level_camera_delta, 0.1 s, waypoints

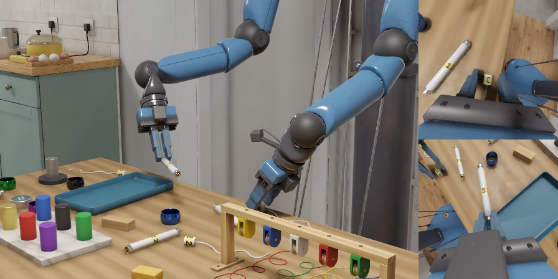R -119 431 1662, 17 81 -55, -95 0 -30, 14. L 109 504 1515, -42 82 38, 67 0 74, 44. Base. Camera 527, 0 23 97, 100 1 0

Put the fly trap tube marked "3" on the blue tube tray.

R455508510500537501486 L520460487500500501500 B499500500
